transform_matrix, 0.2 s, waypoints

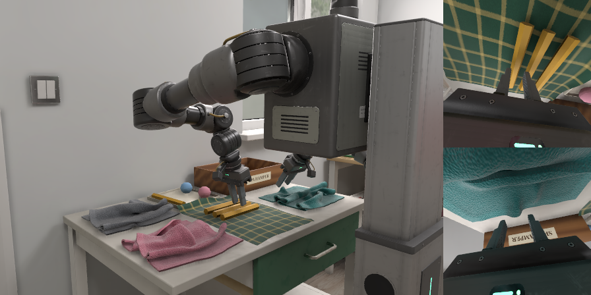R 490 -352 44, 58 0 -82, -1 100 0, 45. L 422 -36 50, 1 -28 -96, 100 3 0, 26. Base. Camera -420 796 410, 74 -66 -15, -67 -74 0
right matrix: -0.818 -0.006 0.575 0.490 -0.005 1.000 0.003 -0.352 -0.575 -0.001 -0.818 0.044; gripper: 0.045
left matrix: -0.030 1.000 0.006 0.422 0.960 0.031 -0.279 -0.036 -0.279 -0.002 -0.960 0.050; gripper: 0.026
base: 0.000 0.000 0.000

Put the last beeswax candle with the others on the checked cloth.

right matrix: -0.818 -0.006 0.575 0.491 -0.005 1.000 0.003 -0.353 -0.575 -0.001 -0.818 0.045; gripper: 0.044
left matrix: -0.021 1.000 0.008 0.443 0.962 0.022 -0.271 -0.035 -0.271 0.002 -0.962 0.058
